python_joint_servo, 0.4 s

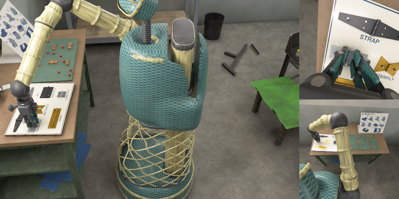R joints 130 -12 48 92 -38 -51 64, 636 265 38, 0 0 -100, 7 -100 0, 19. Torso joints 501. Base. Camera -41 1354 1208, 4 -74 -67, -100 -5 0
arm.servo_j([2.272, -0.213, 0.831, 1.607, -0.663, -0.882, 1.119])
arm.gripper.move(0.019)
torso.move(0.501)
base.move(0.000, 0.000, 0.000)

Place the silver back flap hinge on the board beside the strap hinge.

arm.servo_j([2.287, -0.199, 0.842, 1.605, -0.646, -0.908, 1.104])
arm.gripper.move(0.024)
